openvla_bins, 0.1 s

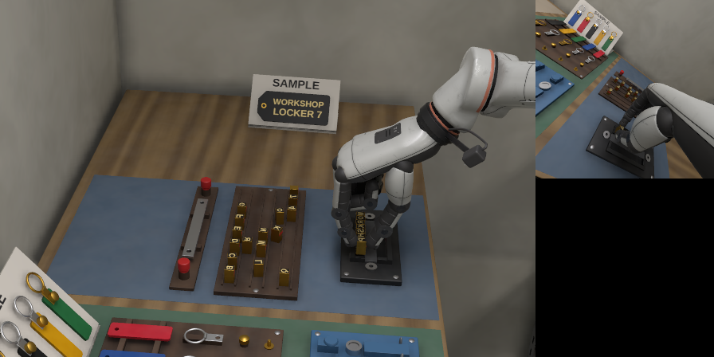R 140 85 1323, -8 86 51, -99 -12 6, 0, tips 22 51 176, 23 81 178, 9 63 89, -14 60 79, -31 59 72. Base. Camera 799, 3 -86 -51

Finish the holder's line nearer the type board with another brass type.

128 128 128 128 128 128 0 128 128 128 128 128 128 128 128 128 128 128 128 128 128 128 128 128 128
